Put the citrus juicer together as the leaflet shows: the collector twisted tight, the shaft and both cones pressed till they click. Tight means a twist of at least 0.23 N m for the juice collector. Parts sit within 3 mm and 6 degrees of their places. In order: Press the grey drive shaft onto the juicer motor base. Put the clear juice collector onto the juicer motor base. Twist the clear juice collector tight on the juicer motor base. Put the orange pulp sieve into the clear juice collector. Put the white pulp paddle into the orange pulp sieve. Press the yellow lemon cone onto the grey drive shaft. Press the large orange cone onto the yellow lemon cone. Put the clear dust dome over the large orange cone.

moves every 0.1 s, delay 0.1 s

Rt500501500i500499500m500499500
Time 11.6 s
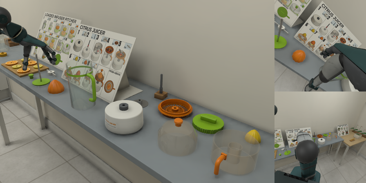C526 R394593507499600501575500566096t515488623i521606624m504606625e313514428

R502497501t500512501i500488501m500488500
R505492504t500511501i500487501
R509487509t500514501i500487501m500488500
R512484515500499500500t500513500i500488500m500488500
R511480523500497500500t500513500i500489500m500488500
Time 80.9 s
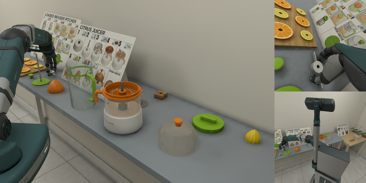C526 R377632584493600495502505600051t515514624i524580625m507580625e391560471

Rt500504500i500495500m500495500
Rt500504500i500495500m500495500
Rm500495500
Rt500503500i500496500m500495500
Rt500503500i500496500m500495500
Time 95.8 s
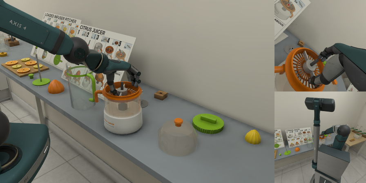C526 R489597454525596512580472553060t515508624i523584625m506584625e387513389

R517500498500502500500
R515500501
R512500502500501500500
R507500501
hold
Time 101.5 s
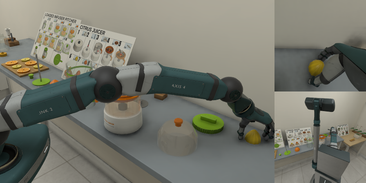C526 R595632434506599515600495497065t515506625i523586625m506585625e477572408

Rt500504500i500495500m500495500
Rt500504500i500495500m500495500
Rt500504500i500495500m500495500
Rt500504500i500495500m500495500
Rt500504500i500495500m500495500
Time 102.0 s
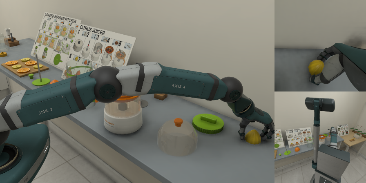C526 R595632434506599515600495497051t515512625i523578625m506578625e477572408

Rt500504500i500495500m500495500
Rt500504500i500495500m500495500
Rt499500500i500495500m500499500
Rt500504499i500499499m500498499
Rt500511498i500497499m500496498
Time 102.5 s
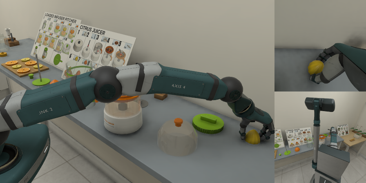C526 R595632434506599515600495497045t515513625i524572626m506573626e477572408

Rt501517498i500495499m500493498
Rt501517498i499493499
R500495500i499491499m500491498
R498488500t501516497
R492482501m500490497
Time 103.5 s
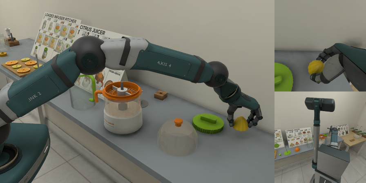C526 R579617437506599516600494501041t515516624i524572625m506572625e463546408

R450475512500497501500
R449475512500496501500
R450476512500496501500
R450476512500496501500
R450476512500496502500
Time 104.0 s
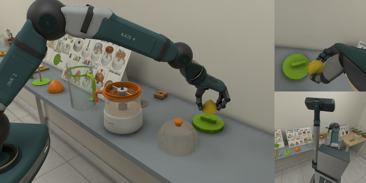C526 R553605442505599516600494507041t515516624i524572625m506572625e441526407

R449476513499495502500t502518498m500492498
R449476513499495501500
R449477513500495501500
R449478513500494501500
R448478514500494501500
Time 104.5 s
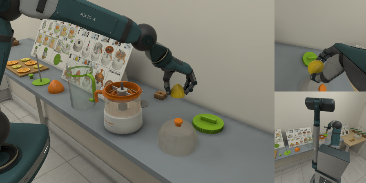C526 R526593448503599516598494516041t516516625i524572625m506572625e417515402

R448479514500493501500
R448481514500493501500
R448483514500492501500
R448486514500492501500
R452491513500492501500
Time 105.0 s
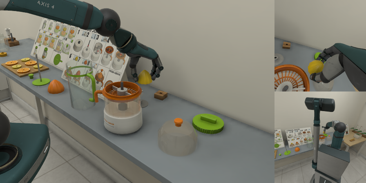C526 R498583454501599516596494529041t516516625i524572625m506572625e395512394

R459495512500493501500
R469500510500494501500
R479504508500496501500
R489504506
R496501503500499501500
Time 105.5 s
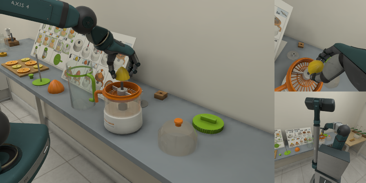C526 R484584457500599517593494537041t516516625i524572625m506572625e386513388

hold
hold
R500505501
R501510501
R501511500
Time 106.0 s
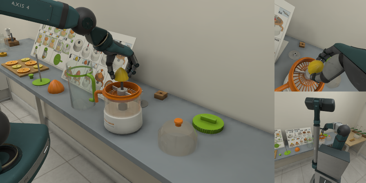C526 R484586458499599516593495537041t516516625i524572625m506572625e387513389

R500508500
R500506500
R500506500
hold
hold
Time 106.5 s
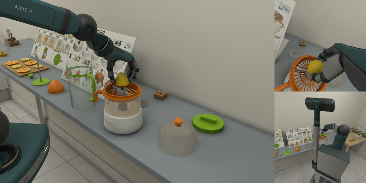C526 R484589458499599516593495537041t516516625i524572625m506572625e388513389

hold
R500506500
R500512500
R500513500
R500510500
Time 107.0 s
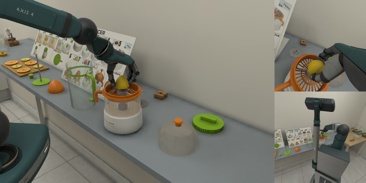C526 R484593458499599516593495537041t516516625i524572625m506572626e389513390

R500507499
R500505500
R500505500
R500505500
R500505500
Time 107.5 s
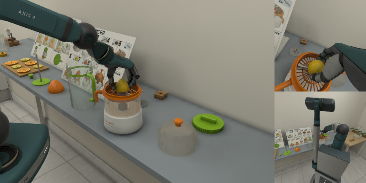C526 R484595458499599517593494537041t516516625i524572625m507572625e390513391

hold
R500503500
R500501500
R500499500
R499498500
Rt502517497
R500498500
hold
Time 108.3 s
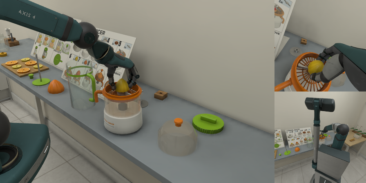C526 R484595458499599516593495537042t516516625i524572625m506573626e390513390

hold
R500499500t501509499i499496499m500496499
R500500500t500501500i500501500m500500501
Rt500498500i500502500m500502500
Rt500496500i500504500m500504500
R499493500t500491500i500511500m500512499
R499484500t500480499i500522500m500523499
R500476500t500485499i500519500m500519499
R499474501t500491499
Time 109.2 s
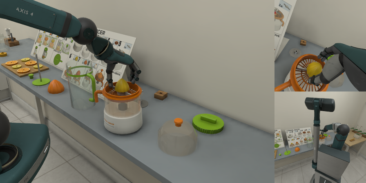C526 R484589458499599516593495537079t516499625i524593626m507593626e388513389

R494479510500497500500m500503500
R487485520499493500500
R479489530499490500500
R472489537499487500500t500501500
R466489541499485500500
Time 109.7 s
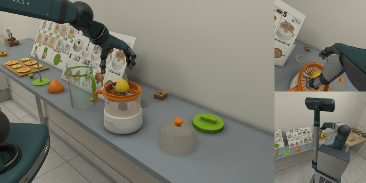C526 R476580469497599515587495550084t515497624i524596626m507596625e388513387

R462489544499484500500
R460490545499483500500
R458490545499482499500
R457492544499482499500
R455493543498482499500
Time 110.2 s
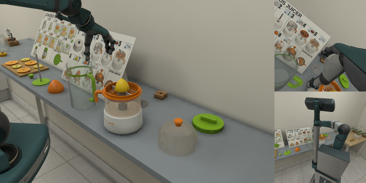C526 R456575490495599510567496574083t516498624i524596626m507596625e392513389

R454496542498483499500
R453497542499483499500
R451500540499483499500
R450504539498483499500
R451508538498483498500
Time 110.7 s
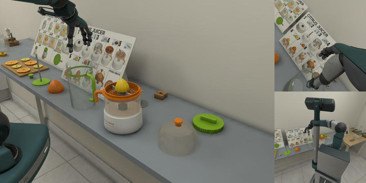C526 R433574510495600504541498591083t516498624i524596626m507596625e398513397

R451513536499484498500
R451520533499485499500
R453526530499486499500
R457534526500488499500
R462540522500489499500
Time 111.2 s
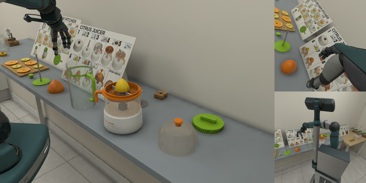C526 R411585526498600501516500599083t516498624i524596626m507596625e399514411

R468546517500491499500
R474550513500493499500
R482548509500496500500
R489542505500497500500
R493533503
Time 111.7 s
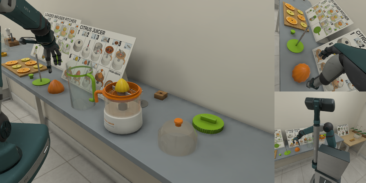C526 R400609533500600500505500600083t516498624i524596626m507596625e398518424

R496524501
R498512500
hold
hold
R500500500
R500502500t500495500i500505500m500505500
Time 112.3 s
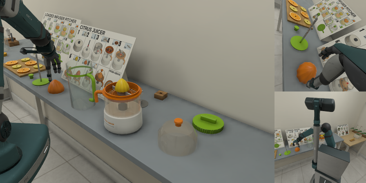C526 R399615533500600500504500600083t516498624i524596626m507596625e398519427

R500507500t500492500m500508500
R500515500i500504500
R500524500i500504499
R500529500t500499500
R500526499
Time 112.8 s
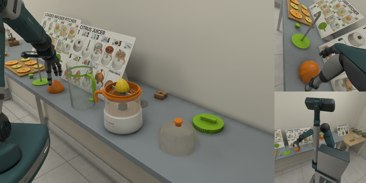C526 R399623533500600500504500600096t515490624i524603625m507604626e398521432

R500522499
R500515500
R500510500
R500505500
hold
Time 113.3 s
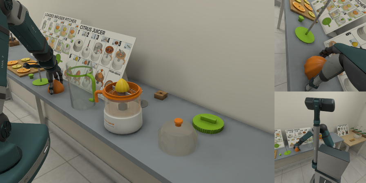C526 R399632533500600500504500600096t515490624i524604625m507604626e398523436

hold
hold
R500500499t500505501i500492501m500496500
hold
Rt500506501m500496500
Ri500495500m500495500
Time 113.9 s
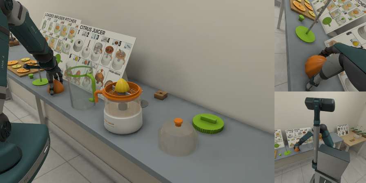C526 R399632533500600500504500600089t515494625i524596626m507600625e398523436

Ri500496500
Ri500496500m500495500
Ri500496500m500495500
Ri500496500m500495500
Rt500494499i500496500m500495500
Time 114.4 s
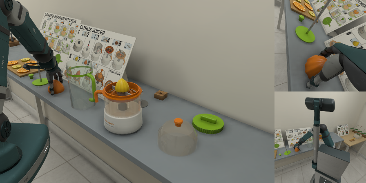C526 R399632533500600500504500600080t515497625i524590626m506593625e398523436

Ri500496500m500495500
Ri500496500m500495500
Ri500496500m500495500
Ri500495500m500495500
Ri500495500m500495500
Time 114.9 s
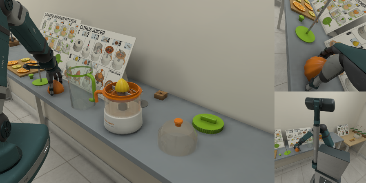C526 R399632533500600500504500600079t515492624i524584626m506586625e398523436

Ri500495500m500495500
Ri500495500m500495500
Ri500495500m500495500
Ri500499500m500495500
Rt500506502i500499500m500499500
Rt500513503i500497500m500498499
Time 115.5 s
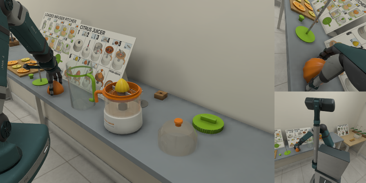C526 R399632533500600500504500600074t515490624i524579626m506579626e398523436

Rt500519503i499493499m500495498
Rt500518503i499492499m500492498
R500497500
R500491500i499491499
R500483500
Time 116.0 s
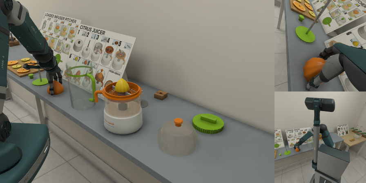C526 R399631533500600500504500600071t515494625i524579626m506580625e398523435

R501475500
R502465499
R503456497
R506450494500501500500
R509447491500502500500
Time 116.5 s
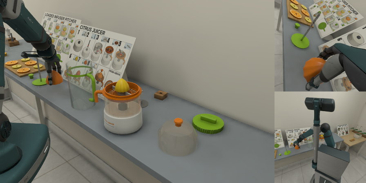C526 R399614532500600500505500600071t515494625i524579626m506580625e398518424

R513447488500503500500
R517448485500504500500
R523452480499505500500
R528457476499506500500
R532462472500508500500
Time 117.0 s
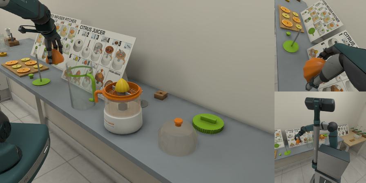C526 R408587524500600500512500599071t515494625i524579626m506580625e398513408

R536468469500509500500
R539475466499510500500
R542481464499511500500
R544486462499512500500
R545491461499513500500
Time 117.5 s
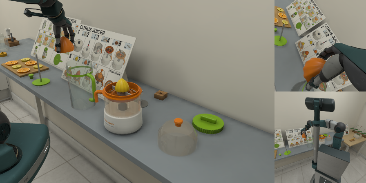C526 R427573507500600501530499596071t515494625i524579626m506580625e396513393

R546495461499514500500
R547499461500514499500
R547502460500515499500
R547505459499515500500
R547506460499515500500
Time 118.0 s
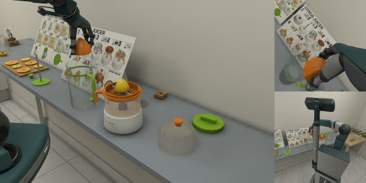C526 R449571488500600501553499585071t515494625i524579626m506580625e390513385

R547508460499516499500
R547510459500516499500
R546512459499515499500
R543512462499514499500t501515503i499492499
R538512466499513499500
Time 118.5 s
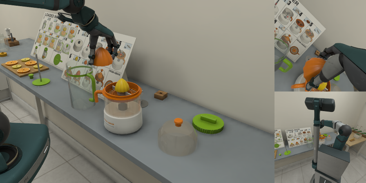C526 R471576469500600500574500567071t515494625i524579626m506580625e388513387

R531512472499510499500
R523512479499507499500
R515509486499504500500
R507504492500502500500
hold
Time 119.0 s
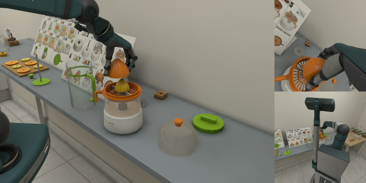C526 R483581458500600500583501556071t516493625i524579626m506580625e389513390

R501500498500500499500
R501500499
hold
hold
R504505503
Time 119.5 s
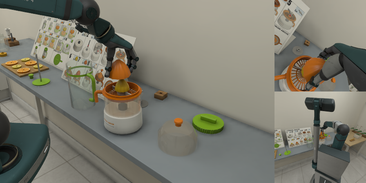C526 R483581458500600500583500556071t516493625i524579626m506580625e389513390

R507511506
R506519505
R502524502
R500522500t499515503m500493499
R500517500
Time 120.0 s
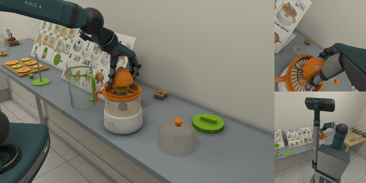C526 R485590460500600500583500556071t516493625i524579626m506580625e393513393

R500513500
R500510499
R500507500
R500505500
R500505500
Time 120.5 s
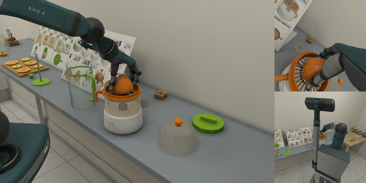C526 R485595460500600500583500556071t515493625i524579626m506580626e395512393

R500505500
R500505500
hold
R500503499
R500501499
R500500500t501514503
R500498500
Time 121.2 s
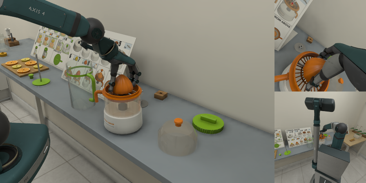C526 R485595460500600500583500556071t515493625i524579626m506580626e395513394

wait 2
R500500499t500511502i499494499m500495499
Rt500503501i500498500m500498500
Rt500499500i500501500m500501500
R500499500t500497499i500503500m500503500
R500493500i500504500m500504500
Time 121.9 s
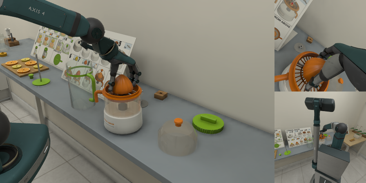C526 R485595460500600500583500556075t516492624i524581626m506582626e395512393

R500486500
R500479500i500510500m500510500
R501476498t499502501i500513500m500512500
R504480492500502500500t499505501
R509488484500505500500t500507500m500505499
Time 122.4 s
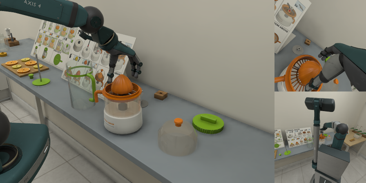C526 R486585458501600500583500555088t515492624i524595626m507594626e392513392

R519496477500508500500t500506500
R528503473500510500500
R536511472500510500500
R542516473499510500500
R544521473499510500500
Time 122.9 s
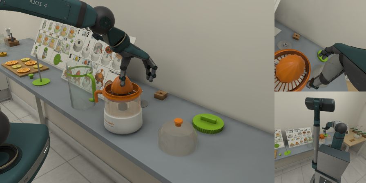C526 R501588446500600500591500541083t515498624i524596626m507596625e398512396

R544523473500509500500
R542523473500508499500
R542522474500508499500
R537519477500507499500
R532515479500505499500
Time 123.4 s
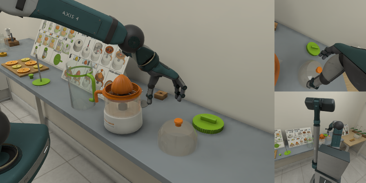C526 R522599434499600500596501527083t515498624i524596626m507596625e416515400

R524509483500504499500
R517504487500503499500
R509502492
hold
hold
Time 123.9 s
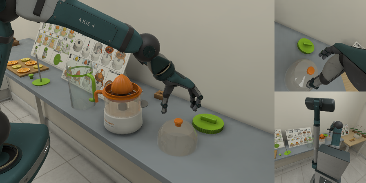C526 R530602429500600500597500522083t515498624i524596626m507596625e422517401

hold
hold
R500508500t500506500i500495500m500494500
R500516499t500512500i500489500m500488500
R500520499t500512500m500488500
R500520500t500512500i500490500m500488500
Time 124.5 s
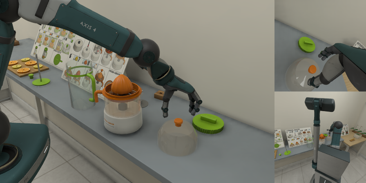C526 R530607429500600500597500522064t515507624i524587626m506586625e424517401

R500517500t500504500i500496500m500495500
R500511500t500503500i500496500m500496500
R500505500t500499500i500500499m500499500
Rt500504500i500498500m500497500
Rt500502500i500497500m500499500
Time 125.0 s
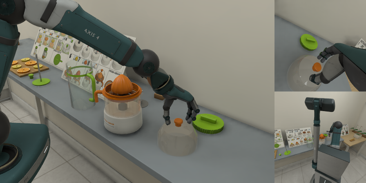C526 R530612429500600500597500522053t515513624i524582625m506579625e427518402

Rt500505500m500497500
Rt500504500i500495500m500495500
Rt500504500i500495500
Rt500504500i500495500m500495500
Rt500504500i500494500m500495500
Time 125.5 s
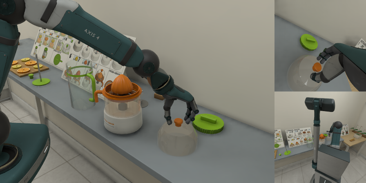C526 R530612429500600500597500522041t516518624i524575626m506574625e427518402

Rt500504500i500494500m500495500
Rt500504500i500494500m500495500
Rt499504500i500494500m500495500
Rt499505500i500494500m500495500
Rt500505500i500494500m500495500
